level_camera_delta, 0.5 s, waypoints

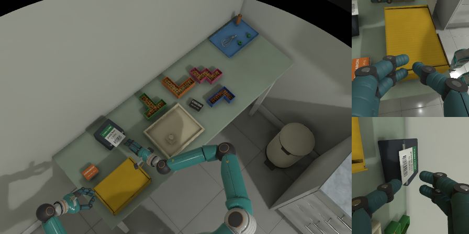R -158 1597 544, -75 34 56, -26 -94 21, 26, tips 0 -22 146, 12 21 147, -12 21 147. L -308 1544 278, 62 67 41, 55 0 -83, 5, tips 0 11 145, 12 -10 147, -12 -11 147. Base. Camera 1714, 5 91 40, 100 -5 0

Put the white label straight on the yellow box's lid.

R478527517500500500498t500503499i500498499m500498499 L500500500i500500500m500499499 B500500500
